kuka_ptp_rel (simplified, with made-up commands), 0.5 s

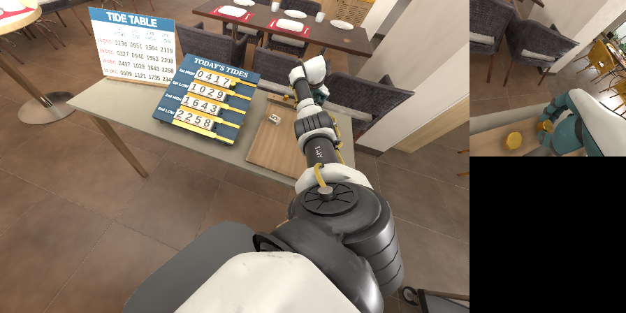R joints 49 55 38 4 -78 67, 366 -811 39, -1 0 -100, -26 -97 0, 14, tips 15 33 124, 23 61 125, 6 62 125, -10 40 63, -21 39 57. Torso joints 229. Base. Head -40 50. Camera 118 -56 531, 38 -41 -83, -64 -77 9

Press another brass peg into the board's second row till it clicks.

PTP_REL {A1 -4.15, A2 2.82, A3 10.87, A4 3.72, A5 -7.43, A6 1.31}
GRIP(0.0)
SET_index({index_x 0.0, index_y -2.2, index_z -0.3})
SET_middle({middle_x 0.1, middle_y -1.2, middle_z -0.5})
SET_ring({ring_x 0.1, ring_y -0.1, ring_z -4.6})
SET_little({little_x -0.5, little_y 0.9, little_z -3.7})
